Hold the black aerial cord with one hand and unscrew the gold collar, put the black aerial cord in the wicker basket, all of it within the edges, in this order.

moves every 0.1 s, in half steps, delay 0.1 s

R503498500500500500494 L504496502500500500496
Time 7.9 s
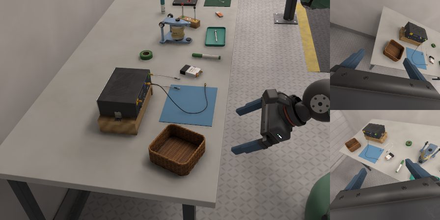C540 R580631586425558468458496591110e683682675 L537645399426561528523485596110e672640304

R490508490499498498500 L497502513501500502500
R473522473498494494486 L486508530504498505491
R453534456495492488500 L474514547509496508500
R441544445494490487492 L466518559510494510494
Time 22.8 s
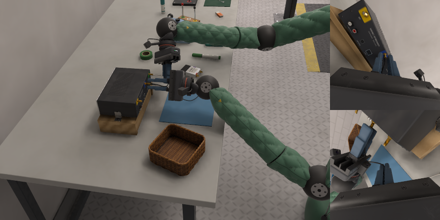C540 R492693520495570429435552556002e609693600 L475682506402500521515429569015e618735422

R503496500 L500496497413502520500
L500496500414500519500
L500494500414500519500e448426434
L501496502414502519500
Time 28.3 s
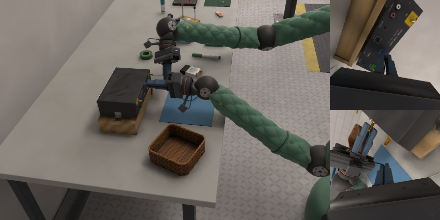C540 R492693520495570429435552556002e609693600 L475682506402500521492407464015e632744456

L505494496480500504500
L507494496443500513500
L506494495420500519500
L503496495411500521500e446470384
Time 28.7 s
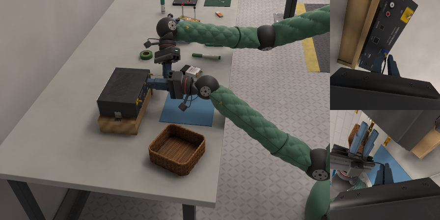C540 R492693520495570429435552556002e609693600 L475682506402500521498401490015e627742442

L500498497408500521500
L502498499410502520500
L500496497410502520500e443440399
L500496497413500520500
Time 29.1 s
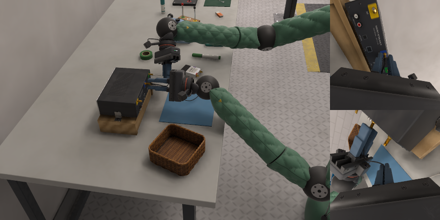C540 R492693520495570429435552556002e609693600 L475682505402500521512417555015e616733418

L500496500408500521500
L502496499408502521500
L502496499410502520500
L501496502412500518500
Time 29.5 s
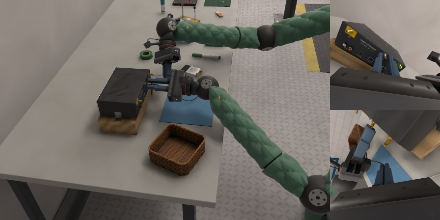C540 R492693519495570429435552556002e609693600 L475682505402499521520474594015e605716399

L501496502412500518500
L501494502408502521500
L501496502410502520500e462422469
L501496502412500518500
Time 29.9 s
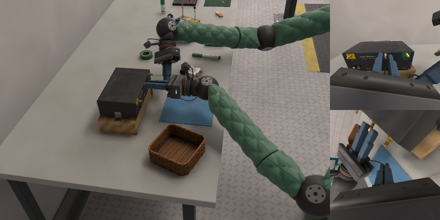C540 R492693519495570429435552556002e609693600 L475682505402499521519542589015e596698388

L501496502410500520500
L501496502413500520500
L502496499429500514500
L503496500467500507500
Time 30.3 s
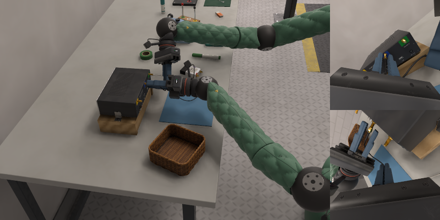C540 R492693519495570429435552556002e609693600 L475682505402499520508589544016e590681383

hold
hold
L503496500502502499484
hold
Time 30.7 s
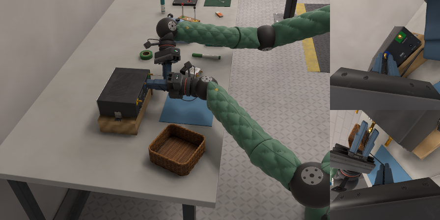C540 R492693519495570429435552556002e609693600 L475682505402499521507593536016e590680383

hold
hold
hold
hold
L503494500522500495500
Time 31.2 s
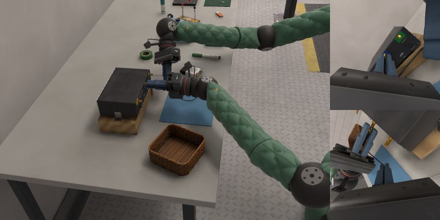C540 R492693519495570429435552556002e609693600 L475682505402500521507593536007e590680383

L503494500557500487500
L503494500583502481500
L503494500592500479500
L504494499592500479500
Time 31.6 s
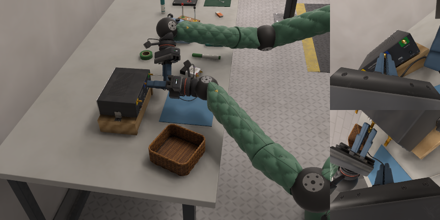C540 R492693519495570429435552556002e609693600 L475682505402500521516567572007e595694386

L506494501593500481500
L506494501590498480500
L506494501592498479500e542590567
L506494501590500480500
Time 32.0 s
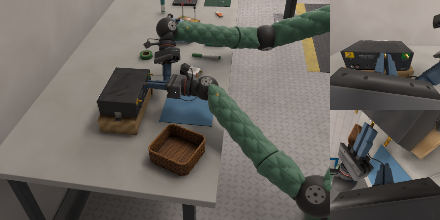C540 R492693519495570429435552556002e609693600 L475682506402500521521503598007e603712396

L506494501590500480500
L507494499590500480500
L507494499590500480500e550576596
L507494499592500479500
